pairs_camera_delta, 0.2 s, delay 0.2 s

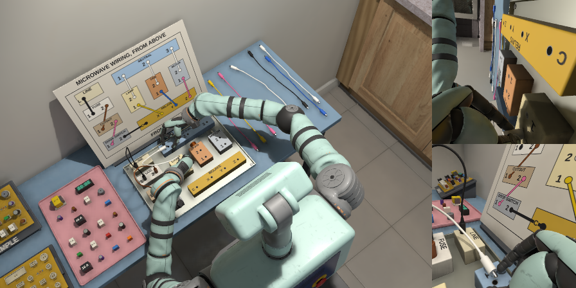R -166 0 1426, -21 89 40, -94 -29 16, 12, tips 13 22 104, 13 57 106, 6 37 62. L -120 61 1383, -30 -13 95, -73 66 -14, 0, tips 13 -30 104, 13 -48 106, 6 -38 53. Base. Camera 1289, -6 -47 -88

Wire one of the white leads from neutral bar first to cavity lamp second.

R: position x=-1 y=-1 z=-2 grip=-1 thumb thumb_x=-1 thumb_y=+0 thumb_z=+0 index index_x=+0 index_y=+0 index_z=+0 middle middle_x=+0 middle_y=+0 middle_z=+0 | L: position x=-1 y=+0 z=+2 rotation rx=-0.1 ry=+0.0 rz=-0.2 thumb thumb_x=+7 thumb_y=-22 thumb_z=-9 index index_x=+5 index_y=+25 index_z=-13 middle middle_x=+0 middle_y=+0 middle_z=+0
